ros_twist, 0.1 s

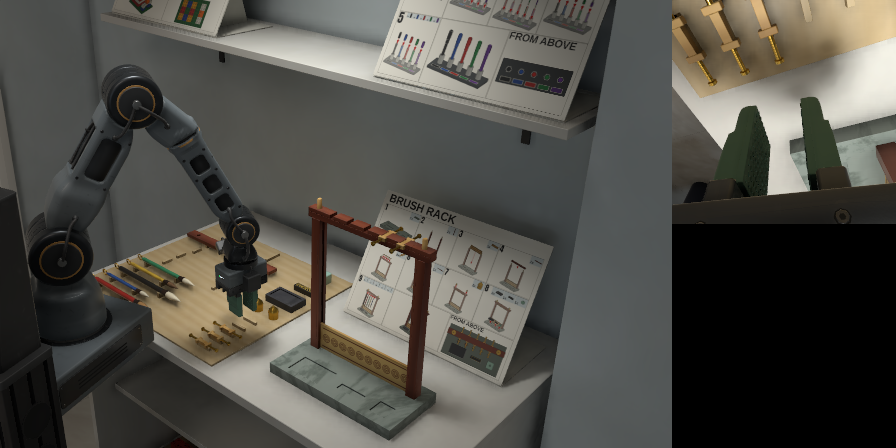R 313 -235 103, 2 0 -100, 91 -41 1, 25. Base. Camera -915 -1003 986, 82 37 -43, 42 -91 2

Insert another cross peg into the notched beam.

twist: {linear: {x: 0.032, y: 0.060, z: -0.166}, angular: {x: 0.09, y: 0.03, z: 0.46}}
gripper: {position: 0.025}
cmd_vel: {linear: {x: 0.000, y: 0.000}, angular: {z: 0.00}}
